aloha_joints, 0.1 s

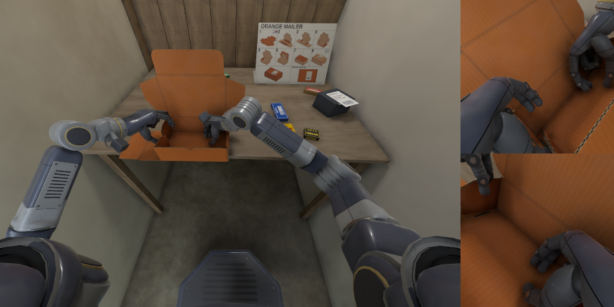R joints 13 66 -63 86 49 -70 44, 540 82 17, -6 32 -94, 92 38 7, 26, tips 18 30 123, 23 72 125, 7 69 123, -10 40 65, -21 39 59. L joints 74 58 -64 107 81 -58 -12, 519 235 73, 36 -31 -88, -76 45 -47, 58, tips 14 -10 124, 24 -83 126, 7 -83 125, -10 -40 66, -21 -39 60. Torso joints 367. Base. Head 0 50. Camera 107 2 444, 65 0 -76, 0 -100 0
[1.290, 1.010, -1.114, 1.868, 1.405, -1.017, -0.218, 0.61, 0.014, -0.010, 0.124, 0.024, -0.083, 0.126, 0.007, -0.083, 0.125, -0.010, -0.040, 0.066, -0.021, -0.039, 0.060, 0.234, 1.145, -1.101, 1.508, 0.847, -1.217, 0.774, 0.27, 0.018, 0.030, 0.123, 0.023, 0.072, 0.125, 0.007, 0.069, 0.123, -0.010, 0.040, 0.065, -0.021, 0.039, 0.059, 0.367, 0.000, 0.000, 0.000, 0.001, 0.870]

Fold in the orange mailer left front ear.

[1.256, 1.010, -1.124, 1.876, 1.437, -1.017, -0.239, 0.59, 0.015, -0.012, 0.124, 0.024, -0.083, 0.126, 0.006, -0.083, 0.125, -0.010, -0.040, 0.066, -0.021, -0.039, 0.060, 0.245, 1.107, -1.111, 1.496, 0.852, -1.193, 0.765, 0.37, 0.015, 0.022, 0.125, 0.023, 0.072, 0.125, 0.007, 0.071, 0.125, -0.010, 0.040, 0.065, -0.021, 0.039, 0.059, 0.366, 0.000, 0.000, 0.000, 0.002, 0.869]
